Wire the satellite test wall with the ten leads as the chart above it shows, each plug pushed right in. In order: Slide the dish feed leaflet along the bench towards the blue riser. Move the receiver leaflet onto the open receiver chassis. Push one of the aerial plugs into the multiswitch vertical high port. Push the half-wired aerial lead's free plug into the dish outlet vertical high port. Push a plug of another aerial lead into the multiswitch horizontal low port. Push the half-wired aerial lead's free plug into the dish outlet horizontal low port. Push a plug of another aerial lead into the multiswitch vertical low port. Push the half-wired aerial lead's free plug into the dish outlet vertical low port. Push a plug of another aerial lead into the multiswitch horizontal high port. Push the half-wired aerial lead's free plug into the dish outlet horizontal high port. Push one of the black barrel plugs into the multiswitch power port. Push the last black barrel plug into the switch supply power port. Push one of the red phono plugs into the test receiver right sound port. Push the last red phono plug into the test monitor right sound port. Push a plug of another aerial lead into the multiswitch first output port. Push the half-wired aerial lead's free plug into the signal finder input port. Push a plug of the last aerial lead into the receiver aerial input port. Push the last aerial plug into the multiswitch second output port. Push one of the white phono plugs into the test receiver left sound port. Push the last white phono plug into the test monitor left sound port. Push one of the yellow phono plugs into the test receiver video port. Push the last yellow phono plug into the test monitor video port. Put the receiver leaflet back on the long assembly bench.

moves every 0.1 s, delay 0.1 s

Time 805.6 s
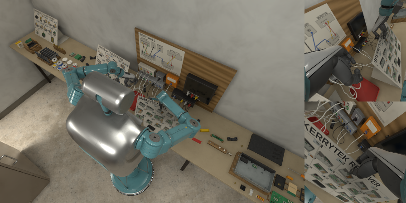C557 R522795424488596474540529587000t515539624i521550626m503551625e559735355 L464772459510596476409499458010t517471607i518435608m506457574e366727445

R502504504e499498504
R502504504
R499500500
hold
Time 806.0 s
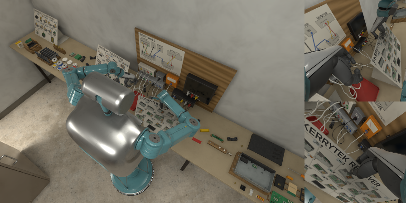C557 R522796425487595473540530587000t515539624i521550625m503551625e559734355 L464772458510596476409499458010t517471607i518435608m506457574e366727445

hold
hold
Rt506535481i497476487
hold
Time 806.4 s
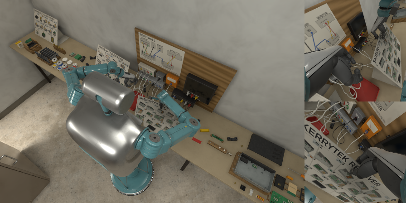C557 R522796425487595473540530587000t515539624i521550625m503551625e559734355 L464772459510596476409499458010t517471607i518435608m506457574e366727445

R499501501
R499501504
R500501508
R500501511
R500501510
